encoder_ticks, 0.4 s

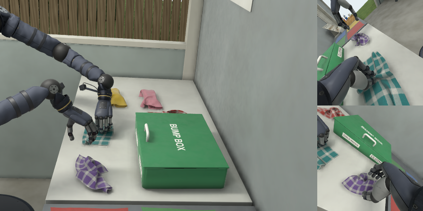R joints 28 46 -33 112 34 -76 35, 542 -251 128, 0 0 -100, 100 8 0, 53, tips 15 13 124, 21 81 125, 4 81 125, -13 81 121, -27 83 109. L joints 59 18 -75 61 93 -56 -58, 573 18 24, 0 0 -100, -4 100 0, 0, tips 15 -34 125, 25 -47 125, 4 -51 126, -13 -48 122, -27 -49 109. Torso joints 747. Base. Camera 773 -1542 832, 3 92 -39, 100 0 8
2372,2573,1675,3321,2440,1187,2444,53,15,13,124,21,81,125,4,81,125,-13,81,121,-27,83,109,2716,2257,1193,2747,3106,1409,1390,0,15,-34,125,25,-47,125,4,-51,126,-13,-48,122,-27,-49,109,747,0,0,2048

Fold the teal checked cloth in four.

2371,2572,1674,3322,2438,1187,2445,53,15,13,124,21,81,125,4,81,125,-13,81,121,-28,83,109,2735,2277,1199,2793,3098,1393,1433,0,17,-61,115,20,-37,120,5,-43,122,-13,-48,122,-27,-50,109,747,0,0,2048
